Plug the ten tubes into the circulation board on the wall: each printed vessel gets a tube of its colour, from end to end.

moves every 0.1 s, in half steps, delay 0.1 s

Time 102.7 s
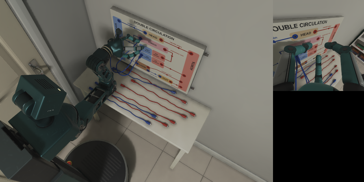C560 R501702430591529529520530407042t500471653i525515653m475515652e455755406

R572522459451508465500
R571528463451506468500
R568532466449506469500
R564536468449504472500
R563538472447502473500
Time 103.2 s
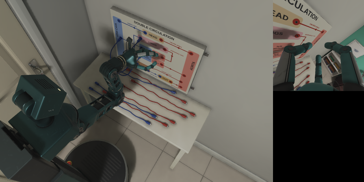C560 R520709419599509514516479404042t500471653i525515653m475515652e465765395

R561542474445502477500
R555542476444502479500
R549544478444500481500
R543546480444498481500
R542548482443496484500
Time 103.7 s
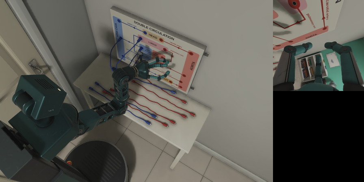C560 R536721412599494513505428431042t500471653i525515653m475515652e469776381

R537548485442496485500
R533550486441496488500
R528550487443494490500
R527548489441492491500
R524546488441492491500
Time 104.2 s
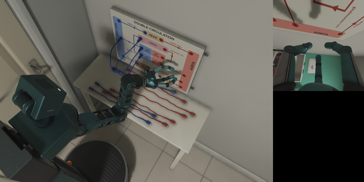C560 R544733408597492522498404473042t500471653i525515653m475515652e468781375

R524548488441492494500
R521548488442492495500
R520548489442490498500
R520548489442490498500
R518546488442490501500
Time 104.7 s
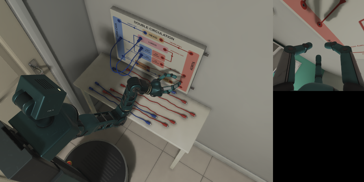C560 R551748405594504533493405532042t500471653i525515653m475515652e467785370

R517544489442490501500
R515544490440488502500
R512544490441488504500
R511544488443488505500
R512544490443488505500
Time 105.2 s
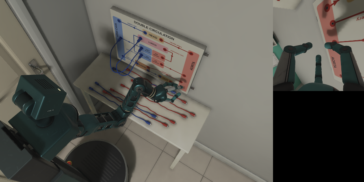C560 R554759402591523535489431572042t500471653i525515653m475515652e467786369

R512542490443490505500
R511542491441490507500
R508540491442488508500
R507540489442488508500
R507538489442488508500
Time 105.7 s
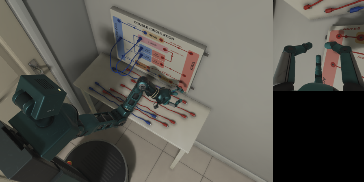C560 R557773399584548525482482597042t500471653i525515653m475515652e467785371

R506536492448490509500
R503522497468494505500
R500508500488498502500
R499500498
hold
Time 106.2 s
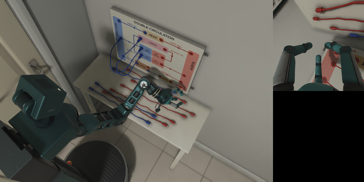C560 R558778398581557515477506597042t500471653i525515653m475515652e466785372

hold
hold
R503514497475496505500
R503530495452490508500
R503536495444488510500
R501538494442488511500
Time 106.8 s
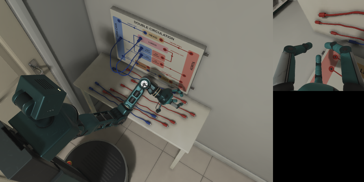C560 R558782396578562506472526592042t500471653i525515653m475515652e465785373

R499536496442490511500
R499536496442490508500
R499534496442488508500
R496536495444488510500
R496534495445490511500
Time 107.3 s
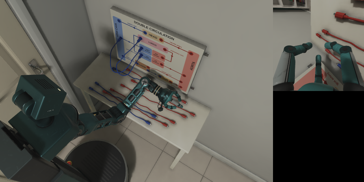C560 R558791394573565481461563567042t500471653i525515653m475515652e464785374

R497534497446490510500
R502536496454492507500
R506542495464494506500
R514540491
R517532489500498500500
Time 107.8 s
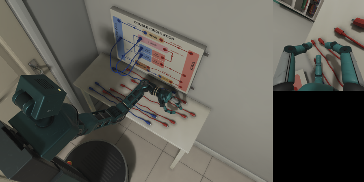C560 R558801393570557458451582530042t500471653i525515653m475515652e462785375

R511518491504500499500
hold
hold
hold
R507506497t500506500i495497500m505497500
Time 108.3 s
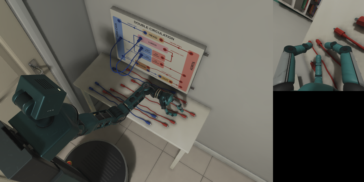C560 R560805391570557458451582529042t500471653i525515653m475515652e463785375

R515510490t500511500i490494500m510494500
R520512486t500503499i495497499m504498499
R520512489t500501500i498499500m501499500
R516512492t500503500i497498500m503498500
R514514491t500504499i496497498m505497498
